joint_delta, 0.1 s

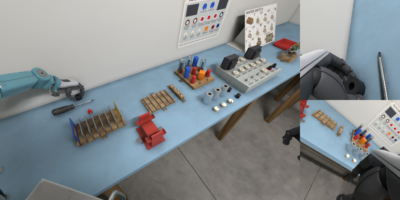R joints 79 94 -82 130 80 -46 9, 380 -337 192, 1 0 -100, 87 50 1, 18, tips 15 24 124, 15 70 125, 7 43 74. L joints 70 60 -98 44 140 -34 -59, 528 549 18, 0 0 -100, -97 25 0, 32, tips 15 -23 124, 24 -71 126, 6 -71 125. Torso joints 381. Base. Head 15 48. Camera 121 20 575, 65 17 -74, 26 -97 0

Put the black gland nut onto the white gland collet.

R500500500500500500500501t500501500i500499500m500500500 L503502498503497500503485t500495499i500503500m500502500
